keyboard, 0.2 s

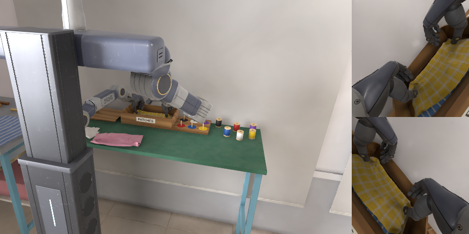R -37 584 1395, 7 94 33, -13 -32 94, 31, tips 15 24 124, 21 70 125, 4 70 125, -12 75 122, -28 72 109. L -201 583 1433, 8 94 33, -54 32 -78, 30, tips 15 -24 125, 21 -69 126, 4 -70 126, -12 -74 121, -27 -72 109. Base. Camera 631, 1 40 92, 100 -4 0

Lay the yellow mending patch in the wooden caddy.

R> a1 r5 s4 x1 ring -1 -3 1 L> a1 r4 s3 ring 0 1 0
